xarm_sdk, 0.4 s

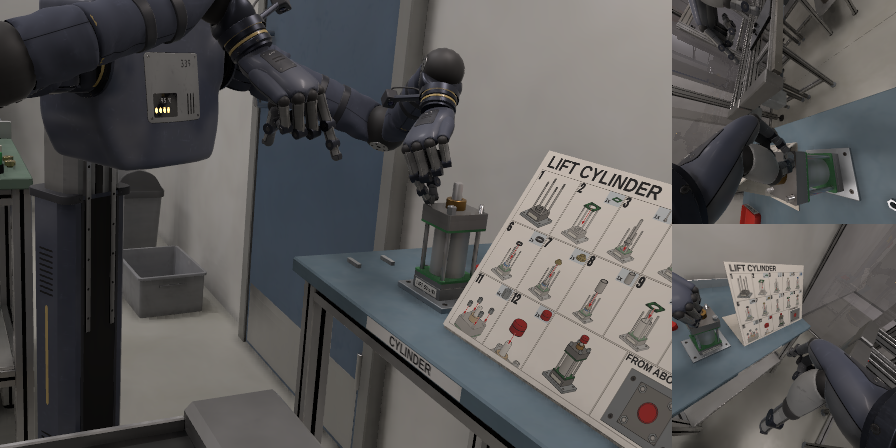R 466 -108 254, 1 26 -97, 100 -5 0, 72, tips 15 -12 123, 15 106 124, 6 44 74, -10 40 66, -21 39 60. L 551 142 167, 34 1 -94, 0 100 1, 0, tips 15 -37 124, 16 -59 125, 6 -44 67, -10 -40 59, -21 -40 53. Base. Camera 1055 -956 427, -51 82 -26, 84 54 9
right.set_servo_cartesian([466.4, -108.3, 254.4, 179.9, -15.0, 87.1])
right.set_gripper_position(636)
right.move_thumb(15.1, -12.3, 123.0)
right.move_index(15.5, 105.5, 123.8)
right.move_middle(5.9, 43.5, 74.1)
right.move_ring(-10.1, 40.3, 66.1)
right.move_little(-21.1, 38.6, 59.9)
left.set_servo_cartesian([550.6, 142.0, 167.5, 179.5, 20.0, -179.9])
left.set_gripper_position(0)
left.move_thumb(15.1, -36.7, 123.7)
left.move_index(15.9, -59.4, 125.4)
left.move_middle(6.3, -44.1, 67.1)
left.move_ring(-9.5, -39.8, 59.2)
left.move_little(-21.1, -39.5, 53.4)
base.move(0.0, 0.0, 0.0)

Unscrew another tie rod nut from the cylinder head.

right.set_servo_cartesian([467.3, -108.5, 253.9, 179.9, -15.0, 87.1])
right.set_gripper_position(635)
right.move_thumb(14.9, -12.0, 123.1)
right.move_index(15.4, 105.6, 124.0)
right.move_middle(5.9, 43.4, 74.7)
right.move_ring(-10.2, 40.6, 65.9)
right.move_little(-21.4, 38.9, 60.6)
left.set_servo_cartesian([552.7, 140.9, 167.4, 180.0, 20.0, -129.2])
left.move_thumb(16.1, -51.6, 118.7)
left.move_index(18.1, -43.7, 119.9)
left.move_middle(6.3, -44.1, 63.8)
left.move_ring(-9.5, -41.1, 56.4)
left.move_little(-21.0, -40.4, 51.8)
